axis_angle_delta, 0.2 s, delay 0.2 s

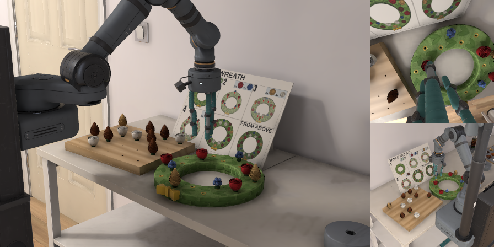R 515 -211 128, 1 -1 -100, 49 -87 1, 45. Camera -645 -1271 649, 68 67 -30, 70 -71 1

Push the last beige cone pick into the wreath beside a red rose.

position: 0.9 10.4 0.0; rotation: 0.82 0.46 0.34 0.5
